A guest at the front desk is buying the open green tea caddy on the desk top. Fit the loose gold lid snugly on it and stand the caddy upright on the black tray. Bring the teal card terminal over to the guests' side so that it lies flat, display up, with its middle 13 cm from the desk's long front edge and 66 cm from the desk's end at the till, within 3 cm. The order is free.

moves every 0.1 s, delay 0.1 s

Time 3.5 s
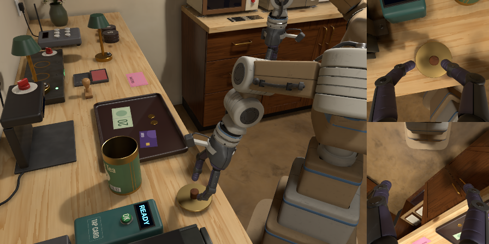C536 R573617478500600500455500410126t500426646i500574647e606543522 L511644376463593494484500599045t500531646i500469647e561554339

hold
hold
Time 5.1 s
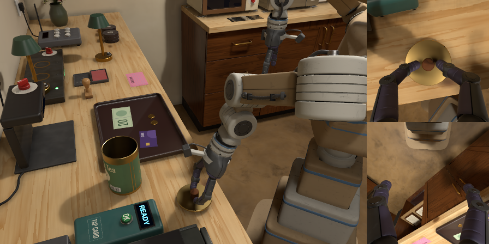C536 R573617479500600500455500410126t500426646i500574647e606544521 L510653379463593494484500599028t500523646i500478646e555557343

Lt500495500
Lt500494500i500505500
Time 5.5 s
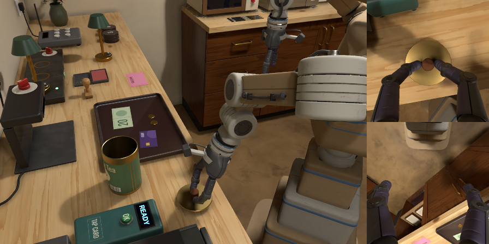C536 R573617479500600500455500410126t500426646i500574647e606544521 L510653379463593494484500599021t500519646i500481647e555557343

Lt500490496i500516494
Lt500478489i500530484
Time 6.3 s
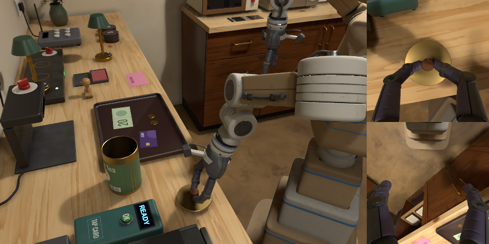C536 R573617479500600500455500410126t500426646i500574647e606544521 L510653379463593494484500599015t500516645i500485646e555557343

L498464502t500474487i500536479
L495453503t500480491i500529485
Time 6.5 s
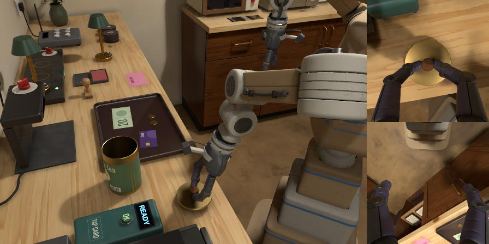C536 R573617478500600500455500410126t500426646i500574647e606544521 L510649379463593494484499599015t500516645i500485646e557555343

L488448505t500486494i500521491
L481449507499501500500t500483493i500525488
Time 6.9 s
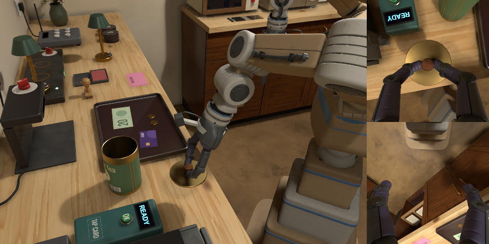C536 R573617479500600500455500410126t500426646i500574647e606544521 L504630380463593494484500599016t500517645i500484646e562545346

L458471514500503501500t500474487i500536479
L453477515500503501500t500472484i500539475e476497534
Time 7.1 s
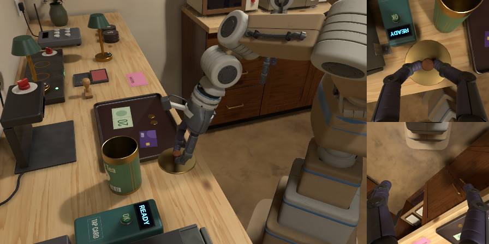C536 R573617479500600500455500410126t500426646i500574647e606544521 L499623382463593495485500599015t500516646i500484646e561541351

L452484515500503501500e470508532
L454489514500503501500t500472485e469513531
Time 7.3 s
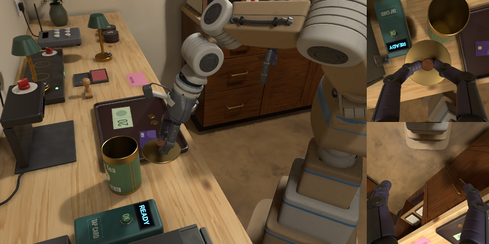C536 R573617479500600500455500410126t500426646i500574647e606544521 L487617386463593495488500599015t500516645i500484646e557540358

L467498510500503501500e475514523
L480504506e482514513
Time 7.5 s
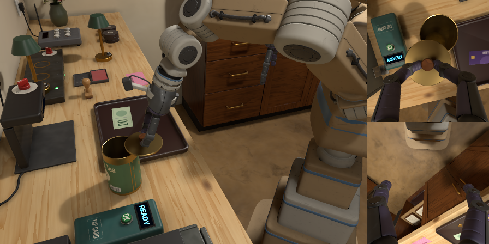C536 R573617479500600500455500410126t500426646i500574647e606544521 L477615389463593496490500600015t500516645i500484646e551542365

L492505502e490510505
Lt500478489i500533481e496504502
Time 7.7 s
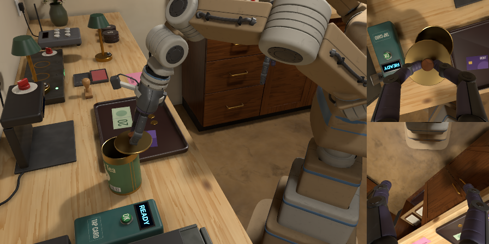C536 R573617479500600500455500410126t500426646i500574647e606544521 L473616391464593497492500600015t500516645i500484646e547545368

Lt500484493i500525488
Lt500488496i500519492
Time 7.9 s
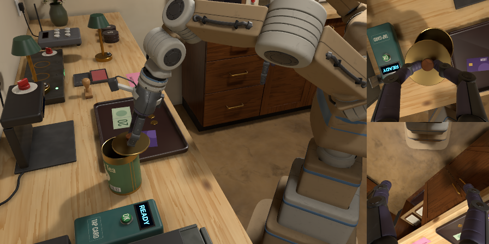C536 R573617478500600500455500410126t500426646i500574647e606544521 L471617391463593497492500600015t500516645i500484646e546546368

L500498501
L494500503t500487495
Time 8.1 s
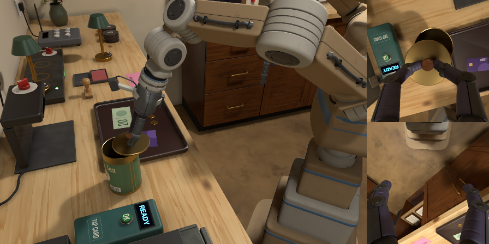C536 R573617479500600500455500410126t500426646i500574647e606544521 L471617391463593497492500600016t500516646i500484646e546546368

L487501506
L483502507
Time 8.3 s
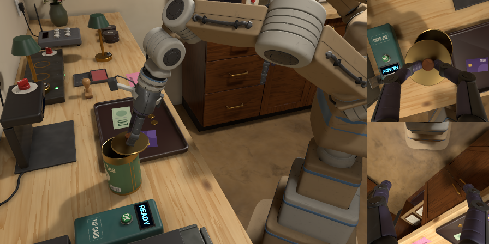C536 R573617479500600500455500410126t500426646i500574647e606544521 L470617391463593497492500600016t500517646i500484646e546546369

L484502507
L491504504
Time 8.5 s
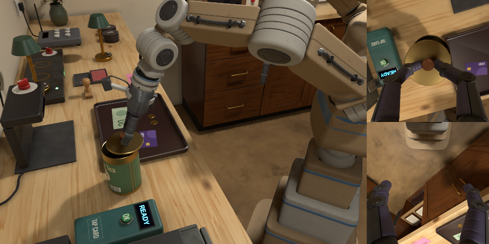C536 R573617479500600500455500410126t500426646i500574647e606544521 L466618393463593497492500600016t500517646i500484646e543547374

L498504502
L502505500500500501500
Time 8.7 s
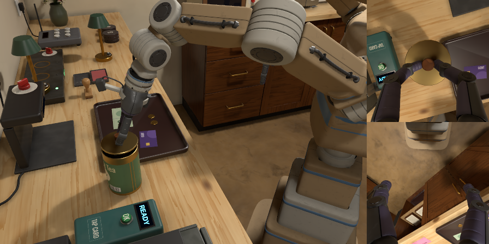C536 R573617479500600500455500410126t500426646i500574647e606544521 L463619394463593497492500600016t500517646i500484646e542548376

L502506500
L502507500
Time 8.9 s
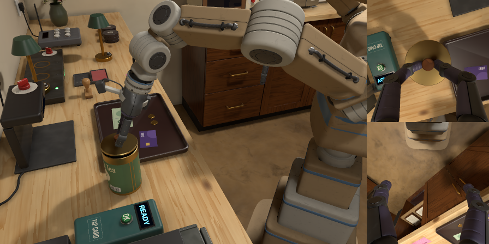C536 R573617478500600500455500410126t500426646i500574647e606544521 L463620394462593497492500600016t500517646i500484646e542549376

L502511500t500483493i500523489
L501513500t500480491i500527486
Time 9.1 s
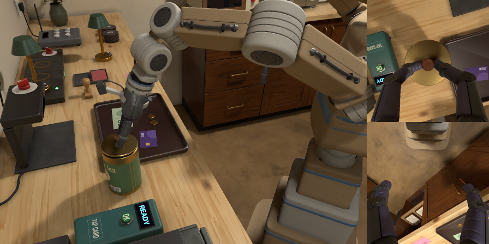C536 R574617479500600500455500410126t500426646i500574647e606544521 L463621394462592497492500600016t500517646i500484646e541549375

L501515500t500478490i500531484
Lt500476488i500535481
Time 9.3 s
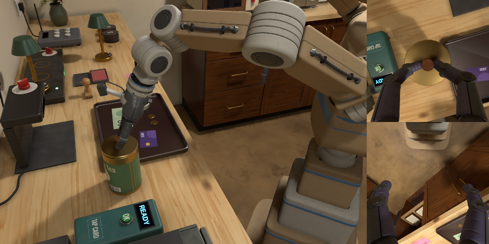C536 R574617479500600500455500410126t500426646i500574647e606544521 L463622394461592497492500600016t500516645i500484646e541550375

L502512499t500474486i500538478
Lt500473485i500540476
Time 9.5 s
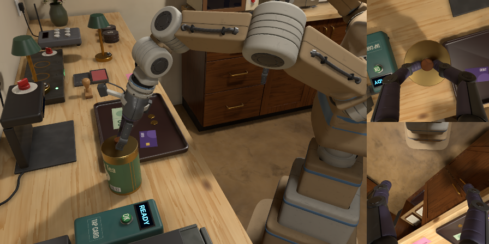C536 R574617479500600500455500410126t500426646i500574647e606544521 L463622394461592497492499600015t500515645i500483645e541550375

hold
Lt500473486
L502507499
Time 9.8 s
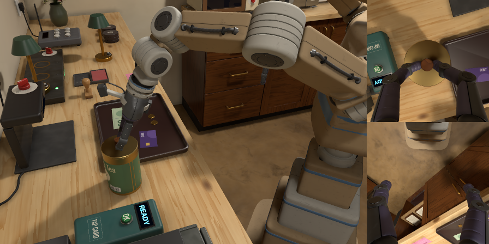C536 R574617479500600500455500410126t500426646i500574647e606544521 L463622394461592497492500600015t500515644i500483645e541550375

L502502500
L502497500
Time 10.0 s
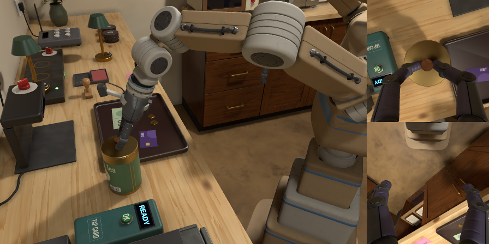C536 R573617479500600500455500410126t500426646i500574647e606544521 L463622394461592497492500600015t500515644i500484645e541550375

L502492500
L502492501
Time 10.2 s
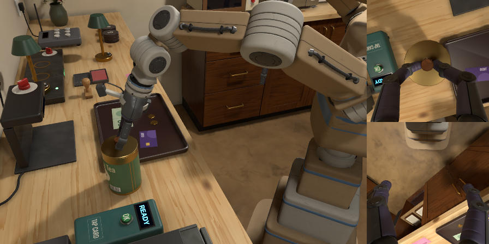C536 R573617478500600500455500410126t500426646i500574647e606544521 L463622394462593497492500600015t500515645i500484645e541550376

Lt500475488i500536480
Lt500480491i500529486
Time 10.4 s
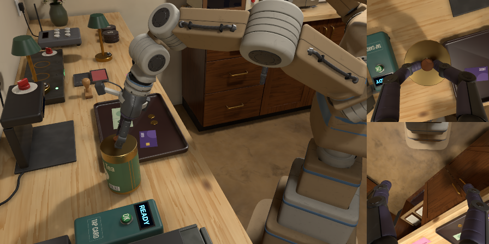C536 R573617478500600500455500410126t500426646i500574647e606544521 L463621394462593497492500600015t500515645i500484645e541549376

Lt500486495i500521492
L502497500t500488495i500520492
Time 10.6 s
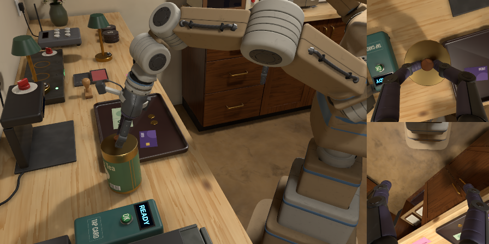C536 R573617479500600500455500410126t500426646i500574647e606544521 L463621394462593497492500600015t500515645i500483646e541549376

Lt500487495
Lt500485494i500522491
L503500500t500487495i500520492
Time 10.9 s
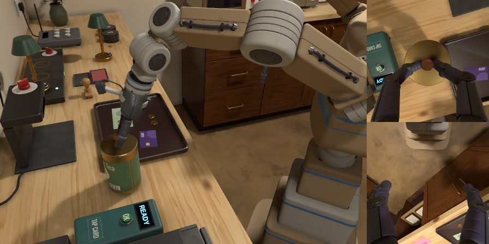C536 R573617478500600500455500410126t500426646i500574647e606544521 L463621394462593497492500600016t500516645i500483646e542549376

L503502500t500489496i500516494
L502502500t500496499i500506498
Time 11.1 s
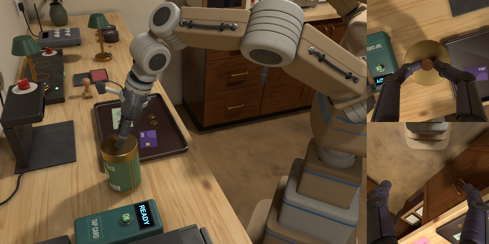C536 R573617479500600500455500410126t500426646i500574647e606544521 L463621394462593497492500600016t500516646i500483646e542549376

Lt500501500i500499500
Lt500503500i500497500
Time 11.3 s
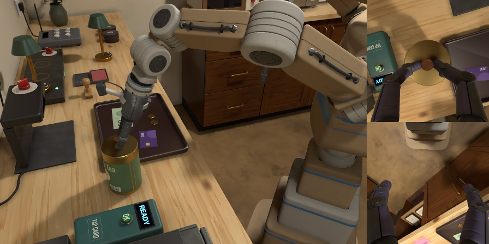C536 R573617478500600500455500410126t500426646i500574647e606544521 L463622394462593497492500600017t500516646i500483646e541549376

Lt500505500i500496500
Lt500507500i500494500
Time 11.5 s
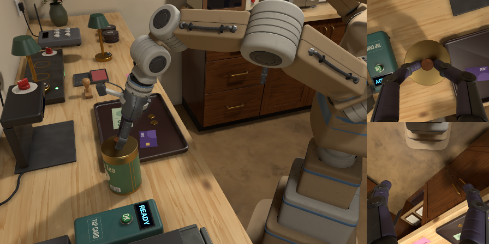C536 R573617479500600500455500410126t500426646i500574647e606544521 L463622394462593497492500600020t500518646i500481647e541549376

Lt500505500i500496500
hold
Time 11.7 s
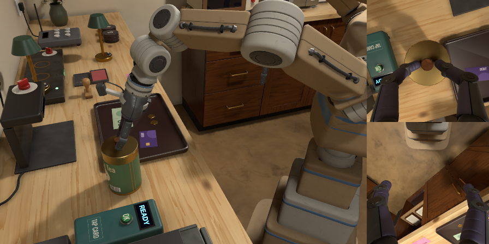C536 R573617479500600500455500410126t500426646i500574647e606544521 L463622394462593497492500600027t500522646i500478647e541549376

Lt500504500i500496500
L502498500500501502500t500516500i500484500
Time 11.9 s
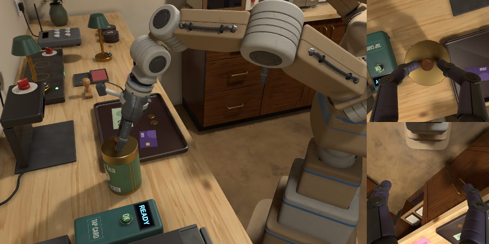C536 R573617479500600500455500410126t500426646i500574647e606544521 L463622394462593497492500600031t500524646i500476647e541549376

L503498500500503504500t500527500i500473500
L503497500500506507500t500531500i500468500e504503480
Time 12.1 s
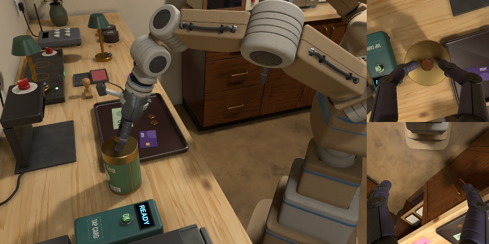C536 R573617479500600500455500410126t500426646i500574647e606544521 L463622394461592497493500600041t500530646i500472647e542549375

L503497500501509509500i500473499
L503497499501510511500i500486499
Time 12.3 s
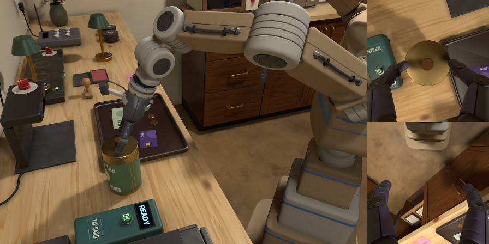C536 R573617479500600500455500410126t500426646i500574647e606544521 L463622394457590499496500600081t500550647i500452647e543549371

L503497499502511513500i500496499
L503497500502511513500i500501500
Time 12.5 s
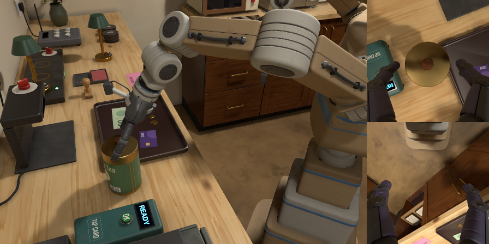C536 R573617478500600500455500410126t500426646i500574647e606544521 L463621394453588502502499600102t500559646i500441647e545550364

L503497500501511513500
L502497500501511512500
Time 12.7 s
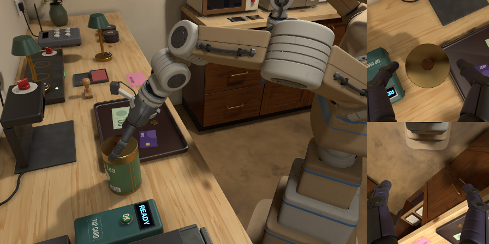C536 R573617478500600500455500410126t500426646i500574647e606544521 L463621394443582508512498599104t500560646i500439646e547552357

L502497500501511512500
L502498500501508509500
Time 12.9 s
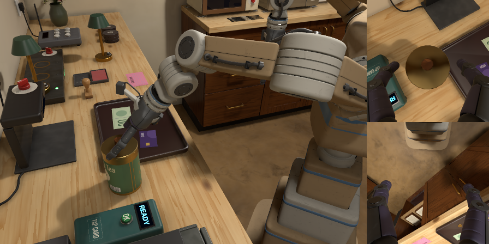C536 R573617479500600500455500410126t500426646i500574647e606544521 L463621394437577513520499598104t500560646i500440647e550554351

L503498500501505506500
L502498500501503504500
